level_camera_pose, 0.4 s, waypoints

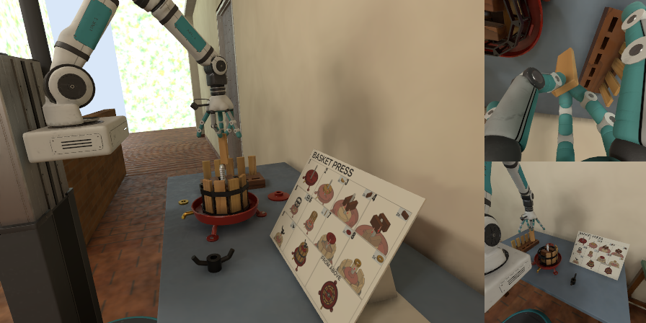R -92 187 1155, 1 100 1, 51 -1 86, 9, tips 0 -13 146, 93 -30 144, 7 10 146, -7 10 146, -98 -32 141. Base. Camera 470, -2 26 97, 100 7 0
R477547539501600501551499586009t500500500i500500500m500500500r500500500l500500500 B500500500

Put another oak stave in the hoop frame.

R465544511500600500584500553000t500512493i496501501m495491494r506491494l502501501
